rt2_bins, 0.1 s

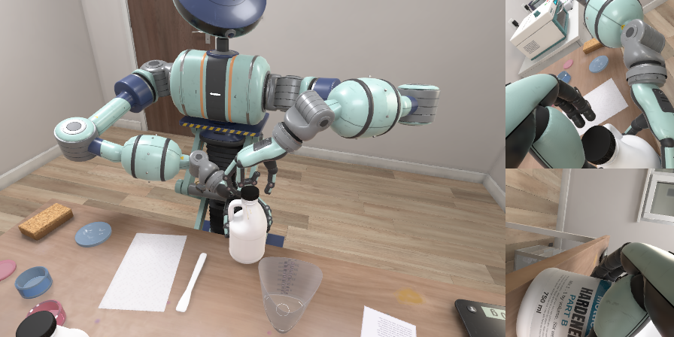R 418 189 824, 77 40 -50, -46 89 0, 84, tips 15 -4 125, 21 95 126, 4 97 125, -13 96 122. L 429 196 966, 2 -2 -100, -25 97 -3, 60, tips 15 -10 124, 23 -84 125, 6 -84 125, -10 -40 66. Camera 943 304 1348, -83 -17 -53, -23 97 5

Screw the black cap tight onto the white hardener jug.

0 128 128 128 128 128 128 70 128 128 128 128 128 128 128 128 128 128 128 128 128 128 126 128 128 128 96 128 128 128 128 128 128 128 128 128 128 128 128
